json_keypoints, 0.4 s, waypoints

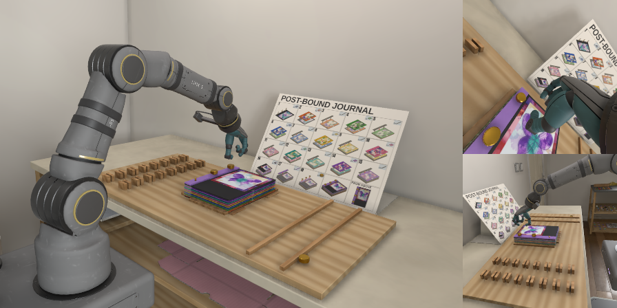R 588 38 927, 0 0 -100, 100 0 0, 18, tips 14 18 90, 14 61 92, 6 37 62. Base. Camera -265 -634 1254, 75 60 -28, 64 -77 5
{"arm": {"points": [588.3, 38.0, 1046.9, 569.0, 38.2, 927.0, 606.9, 38.2, 926.9], "thumb": [13.8, 18.2, 90.5], "index": [13.7, 60.9, 91.6], "middle": [5.5, 36.5, 61.8]}, "base": [0.0, 0.0, 0.000]}

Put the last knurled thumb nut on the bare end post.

{"arm": {"points": [491.4, -118.9, 1033.8, 471.5, -118.7, 913.9, 510.3, -118.7, 913.8], "thumb": [13.9, 17.7, 90.5], "index": [13.4, 61.6, 91.6], "middle": [5.5, 36.5, 61.9]}, "base": [0.0, 0.1, 0.000]}
